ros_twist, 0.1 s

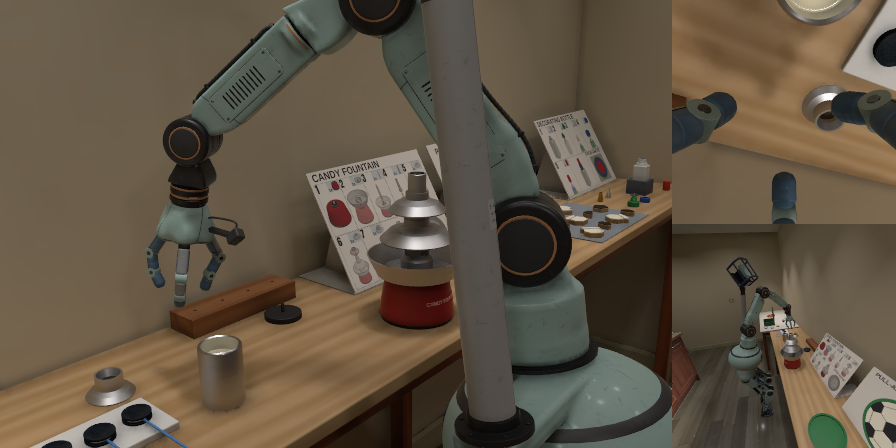R 456 230 980, 18 7 -98, 16 98 10, 67, tips 0 -42 146, 36 21 146, -36 21 146. Base. Camera -421 818 1369, 64 -71 -27, -75 -66 -3

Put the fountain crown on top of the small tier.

twist: {linear: {x: 0.125, y: 0.191, z: -0.063}, angular: {x: -0.18, y: 0.29, z: 0.34}}
gripper: {position: 0.068}
thumb: {thumb_x: 0.000, thumb_y: 0.000, thumb_z: 0.000}
index: {index_x: 0.000, index_y: 0.000, index_z: 0.000}
middle: {middle_x: 0.000, middle_y: 0.000, middle_z: 0.000}
cmd_vel: {linear: {x: 0.000, y: 0.000}, angular: {z: 0.00}}
